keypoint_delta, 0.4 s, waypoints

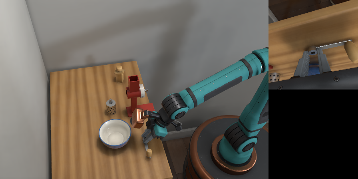R 51 1102 737, -50 86 -9, 18 0 -98, 20. Base. Camera 1122, 0 73 68, 100 0 0

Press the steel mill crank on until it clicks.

R530477525440446482446460509
